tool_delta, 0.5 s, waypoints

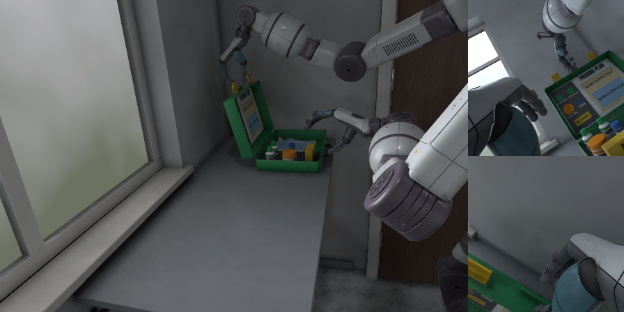R -4 232 1471, 23 97 -7, -92 24 30, 36, tips 21 30 153, 30 86 155, 6 86 155. L 264 396 1124, -67 65 37, 56 76 -31, 96, tips 22 1 153, 29 -116 155, 6 -116 155. Base. Camera 560, -3 36 93, 100 9 0

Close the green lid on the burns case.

R501501519500500500487t500507500i500492500m500493500 L500501500500500500500t500500500i500500500m500500500 B500500500
